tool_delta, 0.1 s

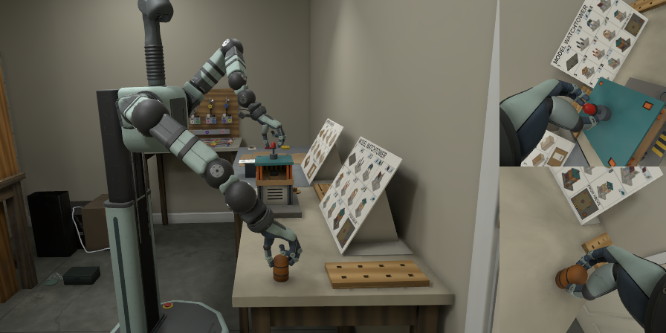R 61 419 832, 0 100 1, 97 0 26, 33, tips 13 15 104, 21 61 105, 5 61 105, -9 34 52. L 82 227 1397, 4 100 1, -95 4 30, 32, tips 13 -17 105, 20 -62 106, 5 -62 105, -8 -34 55. Base. Camera 1267, -1 22 98, 100 4 0

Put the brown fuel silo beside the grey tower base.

R517504489500500500485t500505499i499498500m500499499r500500500 L500500496500500500499t500500500i500500500m500500501r500500500
